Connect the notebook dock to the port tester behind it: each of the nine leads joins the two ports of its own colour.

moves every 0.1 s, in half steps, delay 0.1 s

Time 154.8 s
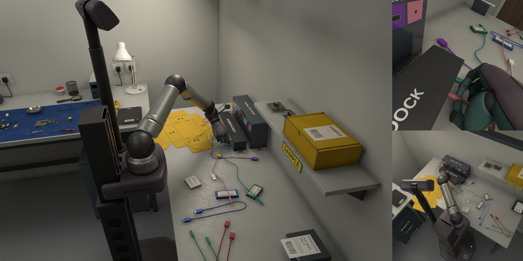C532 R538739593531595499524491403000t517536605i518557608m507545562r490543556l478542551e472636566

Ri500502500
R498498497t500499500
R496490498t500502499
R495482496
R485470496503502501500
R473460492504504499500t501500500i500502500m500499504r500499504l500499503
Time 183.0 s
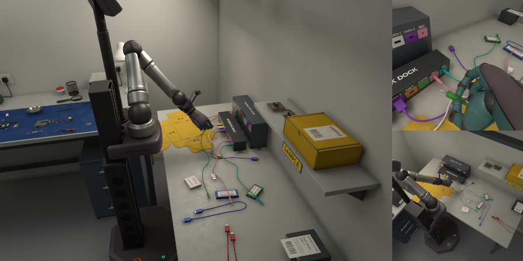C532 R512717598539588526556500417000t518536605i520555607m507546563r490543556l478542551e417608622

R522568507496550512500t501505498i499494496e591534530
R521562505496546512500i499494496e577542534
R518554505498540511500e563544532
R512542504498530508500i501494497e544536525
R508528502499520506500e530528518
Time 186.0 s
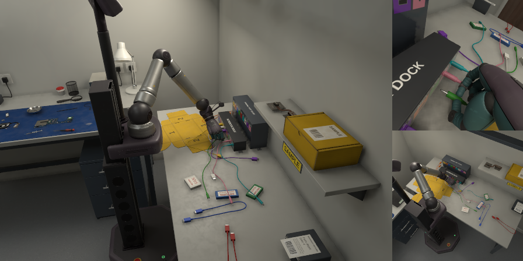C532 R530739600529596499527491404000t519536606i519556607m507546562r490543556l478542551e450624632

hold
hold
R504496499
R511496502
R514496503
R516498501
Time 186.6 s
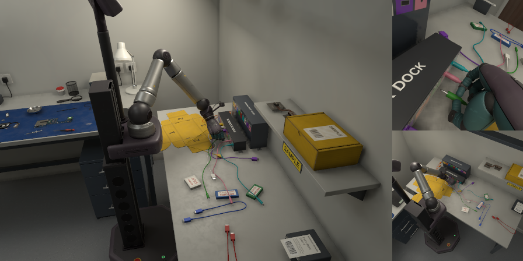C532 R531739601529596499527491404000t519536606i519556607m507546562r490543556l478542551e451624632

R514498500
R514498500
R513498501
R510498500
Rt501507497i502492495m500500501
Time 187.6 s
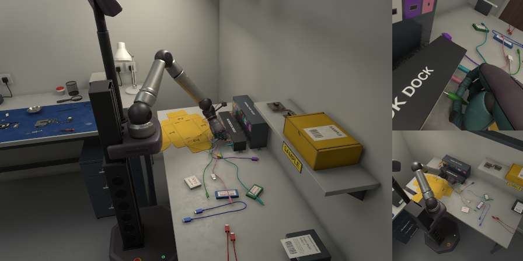C532 R534739601529596499527491404000t517536605i519556607m507546563r490543556l478542551e453625631

Rt503516491i503484489
R506498501t503519489i504482487
R508498502t504519488i505481486
R512498504t504520488i505480485
R515498504i505480485
R517498503
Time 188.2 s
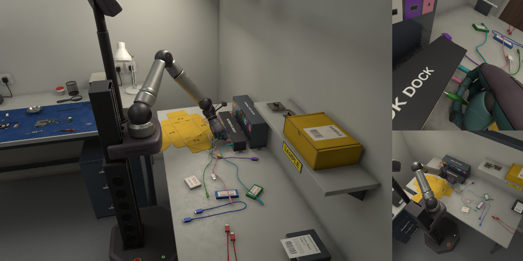C532 R535739601529596499527491404000t518537606i519556608m507546563r490543556l478542551e453625631

R519498506
R522498507
R525498507
R525498507t504520487i504480486
R525498507
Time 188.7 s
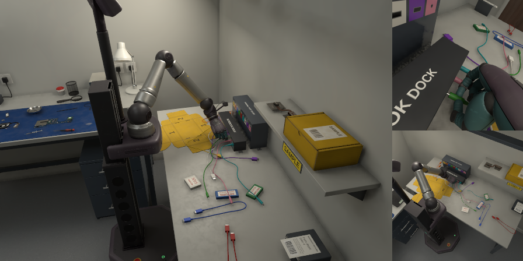C532 R536739602529596499527491404000t516537605i519556608m507546563r490543556l478542551e455626631

hold
R520500508502498499500
hold
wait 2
R508498502
R499498498t505514492i503485490
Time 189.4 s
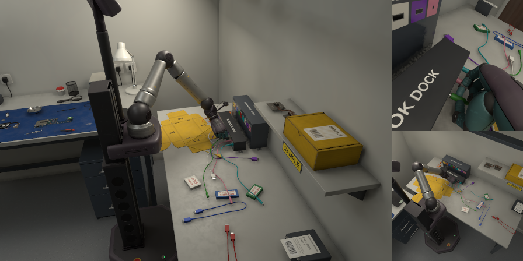C532 R537739602529596499526491404000t513538605i519556608m507546563r490543556l478542551e455626631

R498498497t502505498i501494497
R498496497t500499500i500501500
Rt499497500i500503500
R499496498500500500500t500497501i500503500
R489498495505510497500t500498500
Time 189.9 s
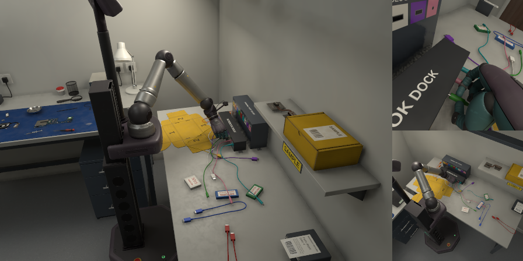C532 R536739602529596500527491404001t513535605i519558608m507546563r490543556l478542551e454626631

R481498494510520493500
R473502492512520492500t500500499
R472504490t500501499
R478504493i499502500
R487502495i499503500m500500501r500499501l500500501
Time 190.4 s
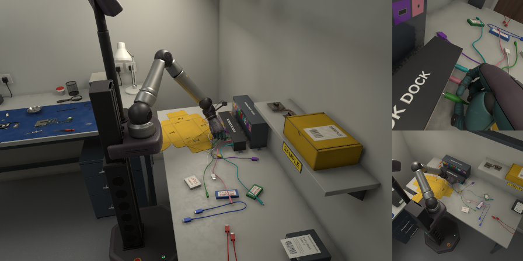C532 R533739601533595501518495402004t513534605i519559608m507546563r490543556l478542551e452625631

Rm500499502l500499501
Rt504503502i500496501m499498511r500497510l501497509
R498500497i500496501
Ri501495500
Rt502497500i501494499
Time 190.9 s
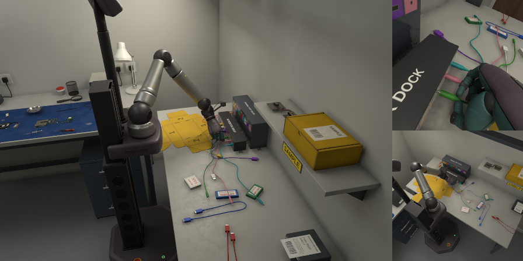C532 R532739601533594501518495402000t516536606i518558609m506543572r490540564l479539558e451625632

Rt501497500i501494499
Rt501499499i500499499
Rt501508497i501495496m500500499r500500499l500500498
Rt502515493i502489492m500500497r500500497
Rt502516491i503486490l501500497
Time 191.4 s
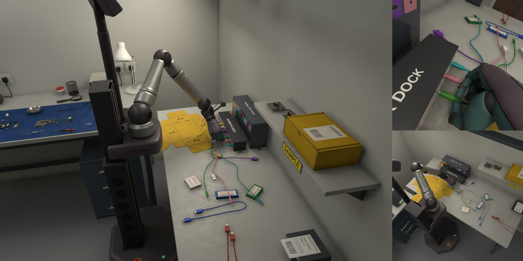C532 R532739601533594501518495402000t517535606i519553608m506543574r490540566l479539560e451625632

R503498501t502517490i503485490m500500497r500500497
R508498502m500500497r500500497l501501497
R514498503i503485490m500500497
R519498504t504518489i504483488m500500497r500500497l500500498
R526498506t504518489m500500497r500500497l500500498
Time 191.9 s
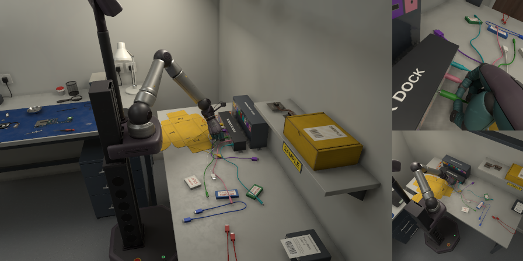C532 R532740601533595501517495402000t516537605i519553607m506544569r490540561l479540555e452625632

R534498511m500500497l500500498e523504494
R538498513m500500497r500501498l500501498
R539498514
R539496514m500501498r500501498l500501499
R537498516
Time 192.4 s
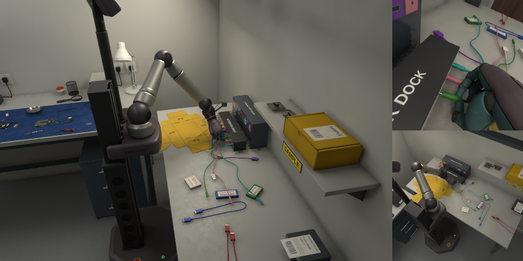C532 R533740601533594500516495401000t514538605i519553607m506544564r490541558l479540552e454626631

hold
Ri504482488r499501499l500501499
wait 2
R515500504r500502500
R508500502
R502500499
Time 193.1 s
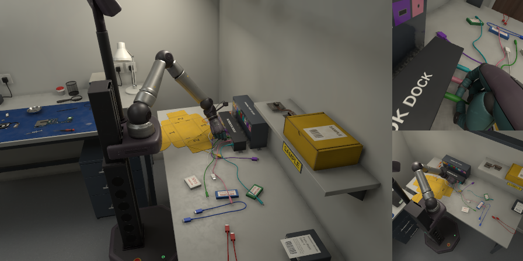C532 R535739601533594501517495402000t511537605i519554608m506545563r490542556l478542551e455626631

R496498498
Rt507514493i503487492m500500502r500499501l500499501
R499498498t506504498i501498497m500500504r500499504l500499503
Rt504497501i499506500m500499509r500498505l501498507
Rt505497501i499507500m500499508r500498508l501499504
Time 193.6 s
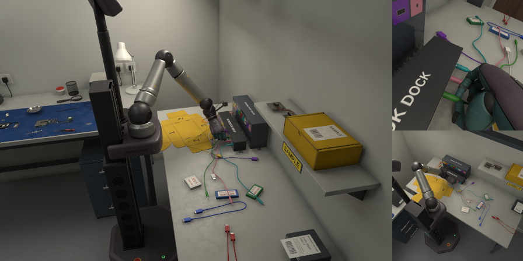C532 R535739601533594501517495402000t513536606i519554607m506544565r490542558l478541552e454625631

Rt505497501i499507501
Ri499506501r500499503l500500502
R498492494t501499500m500500502r500500502
R495484493t499500500i499505502
R486472490i499505502l500500501
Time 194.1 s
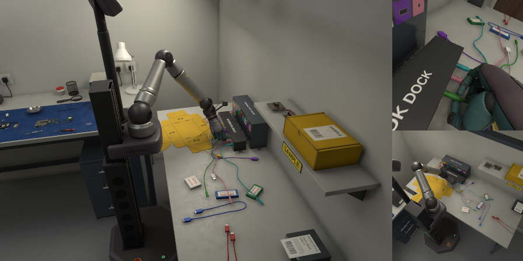C532 R535739602533594501518495402004t519533606i518559607m506543573r490540565l478540558e453625631

R473462489503500501500i499504502
R454456490506500501500i500499500
R440458487508500502500i501497500l501500501
R440466487i501497499
R450476488506500501500i500498499
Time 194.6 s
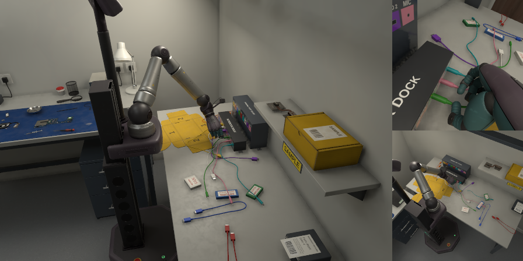C532 R529733600533594503518497402005t518533606i518563608m506543574r490540566l478540559e448618628

R468486493
hold
hold
hold
hold
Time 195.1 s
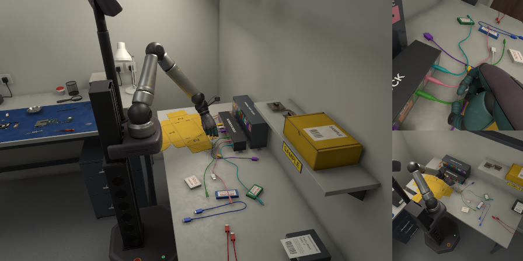C532 R523730599532595506518500402004t518533606i518561608m506543574r490540566l479540560e443613625

R499498498t500499501i500501502
Rt500493508i498510511
Rt501476517i497527517
Rt501466516i497536513
Rt499466509i500530505
Rt498478501i501518499
Rt497488498
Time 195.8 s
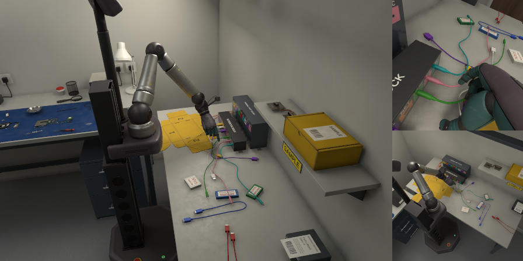C532 R523730599532595506518500402057t518499625i515598625m506543574r490540566l479540560e443613625

hold
hold
B497503500
B487511500
B475521500
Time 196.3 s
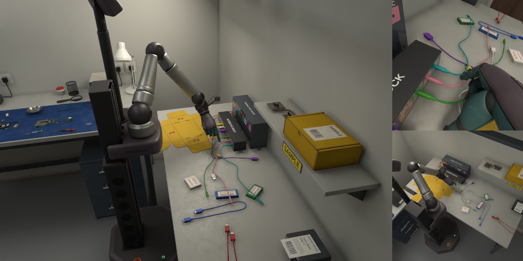C532 R523730599532595506518500402072t515488623i516605624m506543574r490540566l479540560e443613625

B467529500
B468529500
B477521500
B490509500
hold
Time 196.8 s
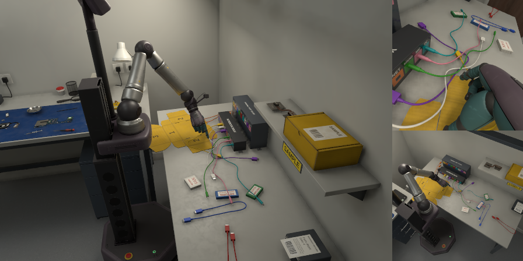C532 R506729610532594505518499402072t515487623i516605624m506543574r490540566l479540560e427613635

hold
hold
hold
hold
hold
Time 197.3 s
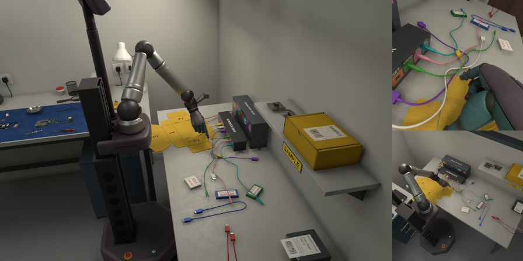C532 R507730609532595506518500402072t515487623i516605624m506543574r490540566l479540560e427613635

hold
R498498508t500505502
R497498524501500497500t500510503i500495502m500500499r500500499l500500499
R495498552501500494500t500509501i500496501m500501500l500499500
R493500578502500492500t500512500i500489501
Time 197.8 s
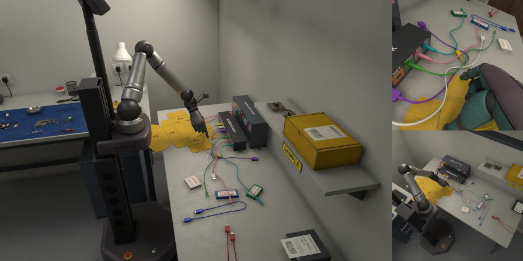C532 R507729610532594506518500402067t515492624i516604624m506543574r490540566l479540559e427613635

R493500599502500489500i500487500m500500501
R492500612502500489500t499509499i499488500
R493500609502500489500t499512500i499488500
R492500598503500491500t500514500i500488500
R494500584502502492500t500512500i500488500
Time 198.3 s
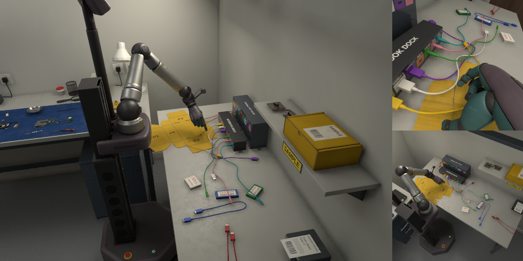C532 R506729629538592506518499402042t515508624i515586625m506544575r490540566l479539560e421618641

R498498572503500493500t500510500i500488500e491520516
R506498566503500493500t500508500i500489500
R513498564503500493500t500508500i500494500
R522500567502500492500t501503500i500496500
R530500572502500492500t501503500i500498500
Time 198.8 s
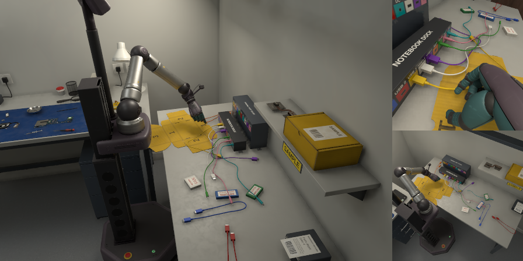C532 R507729644543590507517500401017t515524624i515569626m506543575r490540566l479539560e418623644

R540500579502500492500t500503499i500494499m500500499
R547500589503500491500t500500499i500499500m500500499
R555498601502502489500t500501500m500501500
R557500609503502486500m500500501
R559500610503500486500
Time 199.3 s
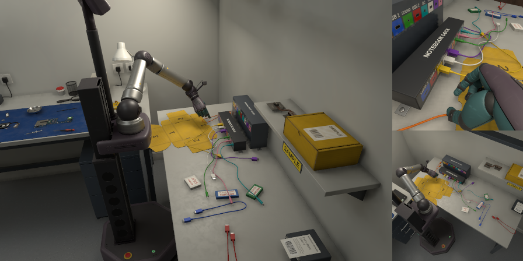C532 R515730661548587508517500401013t515527624i515566625m506544574r490540566l479539560e422632649

R555500605504500488500
R550498594502500489500
R545498583503500491500
R542500565503500491500
R541502549503500491500
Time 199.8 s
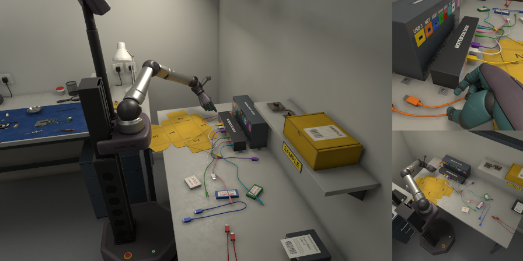C532 R526730681555583508515499401013t515527624i515567626m506543575r490540566l479539560e431647654

R540506523502500492500
R539508504
R537510487501498494500
R533510477501498494500
R526508477
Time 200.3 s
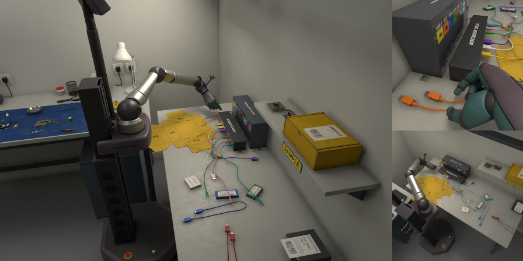C532 R534731687559580509515500401013t515527624i515567626m506543575r490540566l479539560e438657654

R516506481502500496500
R509502489
hold
hold
hold
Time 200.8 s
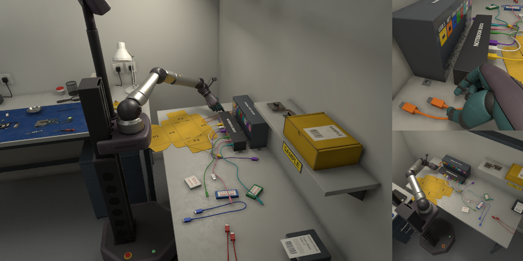C532 R538732684561579510516500401013t515527624i515567626m506543575r490540566l479539560e439657653

R509502499
R520510501
R534522503
R544532504
R537536504500498500500
R526536502
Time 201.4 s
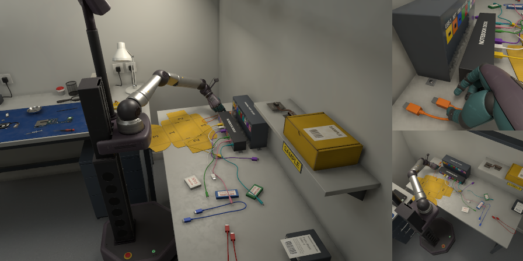C532 R542735685561579510516500401013t515527624i515567626m506543575r490540566l479539560e444662652

R512528499
R502522499
hold
hold
hold
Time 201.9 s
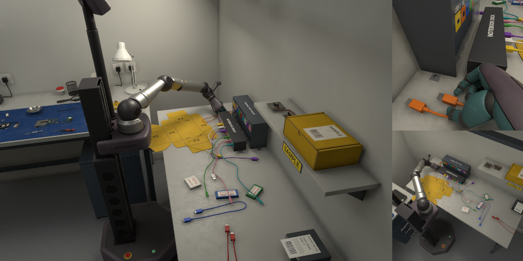C532 R546741685561579510516500401013t516528624i515567626m506543575r490540566l479539560e448669651

Rt499504500i500494500
hold
Rt499505500i500494500
Rt499504500i500493500
Rt499504500i500493500
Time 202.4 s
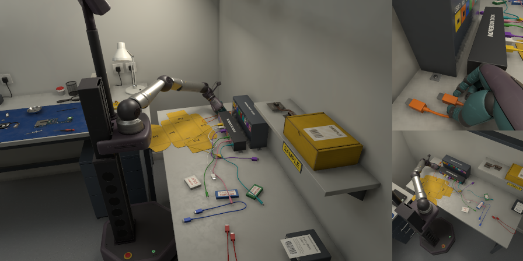C532 R546741685561579510517500401006t516531624i516562626m506543575r490540566l479539560e448669651

Rt499505500i501492499
Rt500504499i501493498m500500499
R499504498t501510496i502489495m500500497r500500498l500501498
Rt501515494i503483493r500500497l501500497
Rt501516494m500500497r500500497l501501497
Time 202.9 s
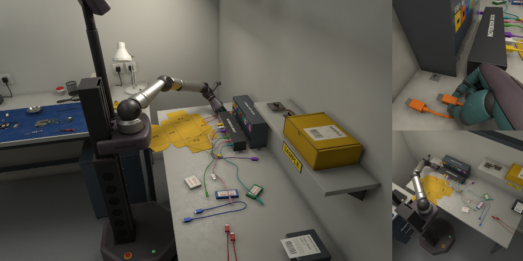C532 R546741685561579510517500401003t516533624i516558626m506544573r490540565l479539558e448669651

Rm500500497r500500497l501501497
R499496496t500515495m500500497r500500497
R499490496m500500497r500500497l500500498
R499482496m500500497r500500497l500500498
R498476497t501511497i501489496m500500497l500500498
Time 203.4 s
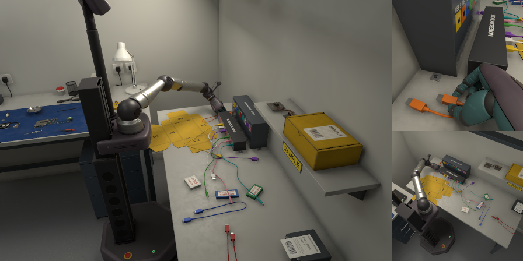C532 R546741685561579510517500401002t515534624i516558626m506544568r490540560l479540554e448669651

R496472498t501506499i500492498m500500497r500501497l500501498
R496476498m500500497r500501498
R498482497i501492498m500501498r500501499l500501499
Rr499502500
Rt502508498
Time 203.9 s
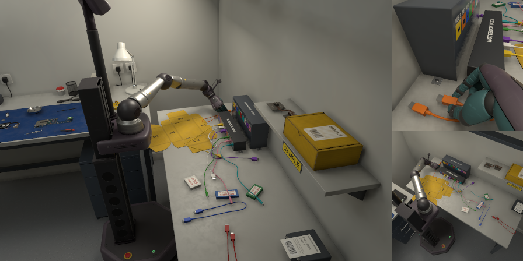C532 R546737685561579510517500401004t515532625i516558626m507544564r490541557l478541552e447666651

hold
hold
R494488502
R487476506i501494498l500500501
R476452514m500500501
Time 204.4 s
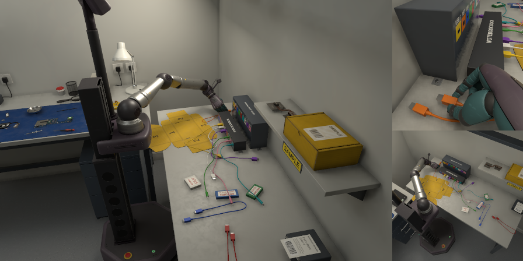C532 R546736685561579510516500401004t516532625i516558626m507545564r490543557l478541552e447665651

R464436515t501507498r500499501
R455426502
R451428478
R449444440
R451462407
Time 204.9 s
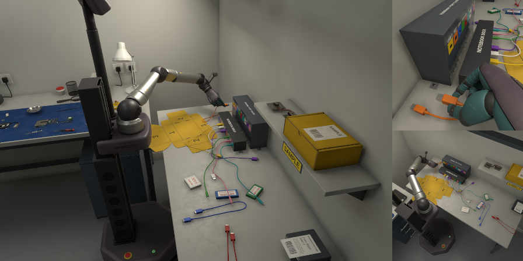C532 R539724686561579511517500401004t516533624i516559626m507545565r490542558l478541553e440655653

R453480379e430400487
R455492364i501493498e439408481
R454498355t501508498i502491497
R454502352498500501500t501510497i502490496m500500499r500501499l501500499
R454506352t501511497i502489496r500501498e437458490
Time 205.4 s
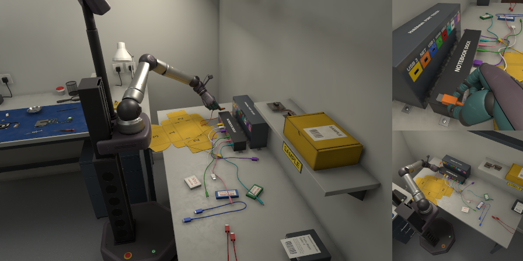C532 R530721663561579511517501401004t516533624i516558626m507545565r490542558l478541553e427636650

R454510352t501512496i501488496m500500498e432484500
R457516352t501511497i501490497l500501499e434504509
R458522354500500500500t501507498i501493498e445514511
R461526355t501506498i501494498m500500501l500500501e461516510
R462530356r500500501e472522512
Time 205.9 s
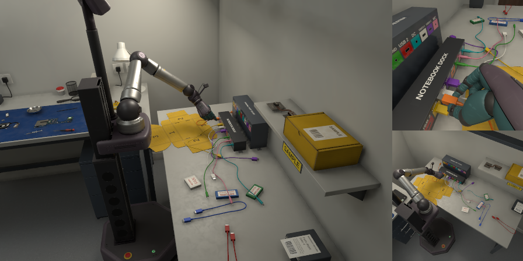C532 R522724635560579511518500402004t516533624i516559626m507545563r490543557l478542551e415631650

R464528367m500499502
R468526383t500506499r500499501l501499501
R475518410
R482512435
R488506462
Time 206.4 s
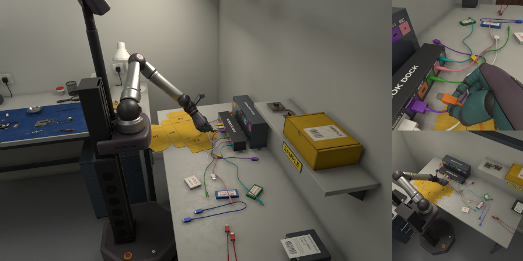C532 R516729612561579511518500402004t516533624i516559626m507544565r490542558l479541553e412635652

R494504480
hold
hold
hold
hold
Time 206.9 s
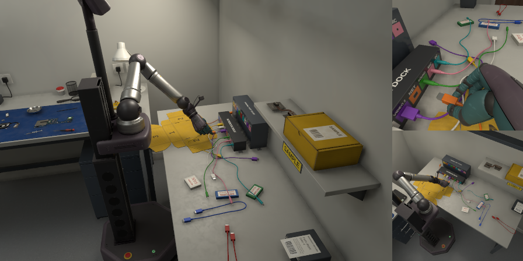C532 R515730608561579511517500402004t516533625i516559626m507544565r490542558l479541553e412636652

R509504499500498500500
R523508501500494500500
R544518504498490501500
R558524506498486501500
R558526506498486501500
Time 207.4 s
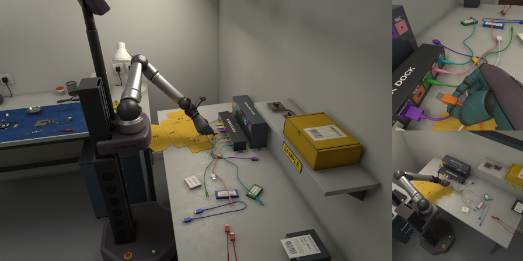C532 R519732609560579512520500402004t516533625i516559626m507544565r490542558l479541553e415637652

R547522504
R528512502500494500500
hold
R504500499500498500500
hold
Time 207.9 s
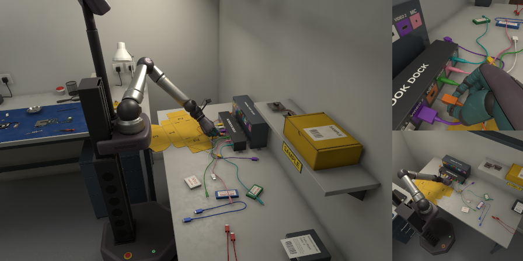C532 R527735610559580515526499403004t516533625i516559626m507544565r490542558l479541553e423641653

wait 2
R503498498501500497500
R506498498501498494500
R510500500500498493500
R513500501500498493500
R513500501t499507498m500500501r500500501
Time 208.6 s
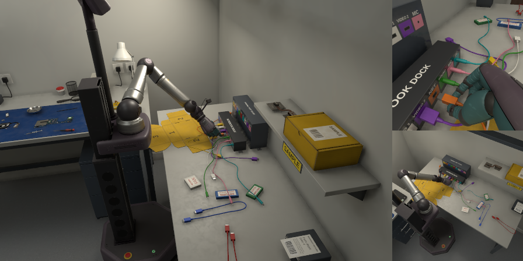C532 R528735610560578516527499404004t516533625i516559626m507544565r490542558l479541553e423643654

R512498499501500497500
R509498499
R506498498
hold
hold
